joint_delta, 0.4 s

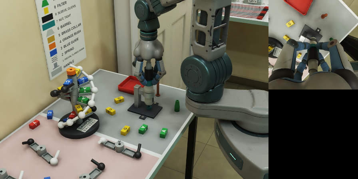R joints 23 39 -7 133 0 54 171, 334 -288 145, 0 0 -100, -61 79 0, 32, tips 0 -25 156, 25 0 157, 0 26 157, -26 0 156. Torso joints 549. Base. Camera 563 723 727, -14 -84 -52, -98 19 -3

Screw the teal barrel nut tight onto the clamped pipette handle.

R501499500500500500502508t500495500i505500500m500505500r495500500 B500500500
